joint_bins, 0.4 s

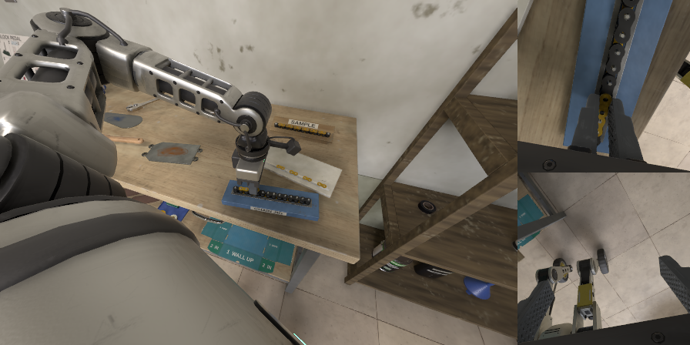R joints -25 127 36 114 -57 82 -140, 373 -279 235, 0 0 -100, 0 -100 0, 110. L joints 108 65 -121 132 -95 73 3, 322 240 51, 0 0 -100, -89 -45 0, 11. Torso joints 436. Base. Head 39 48. Camera 102 49 428, 53 42 -74, 62 -78 0

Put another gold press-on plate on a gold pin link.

128 128 128 128 128 128 128 255 126 127 128 127 126 127 131 1 128 128 128 128 128 128
